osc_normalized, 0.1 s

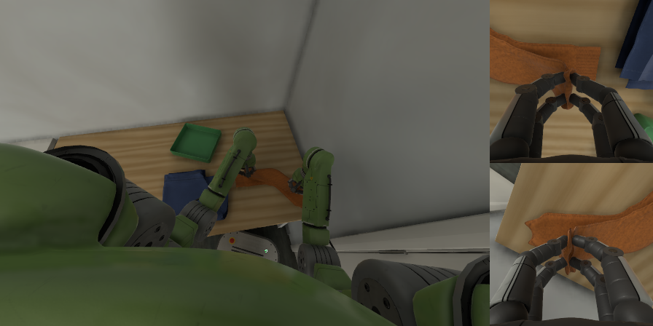R 415 -150 69, 0 0 -100, 49 87 -1, 1, tips 18 -9 147, 18 8 147, -18 3 146, -18 -13 146. L 435 107 71, 1 0 -100, -40 91 0, 0, tips 18 2 147, 18 -13 147, -18 -12 147, -18 3 148. Base. Camera 95 17 791, 46 12 -88, 26 -97 0

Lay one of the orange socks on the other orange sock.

[-0.018, -0.006, -0.037, 0.000, 0.000, 0.000, 1.00, 0.000, 0.000, 0.000, 0.000, 0.000, 0.000, 0.000, 0.000, 0.000, 0.000, 0.000, 0.000, -0.020, -0.006, -0.037, 0.000, 0.000, 0.000, 1.00, 0.000, 0.000, 0.000, 0.000, 0.000, 0.000, 0.000, 0.000, 0.000, 0.000, 0.000, 0.000, 0.000, 0.000, 0.000]
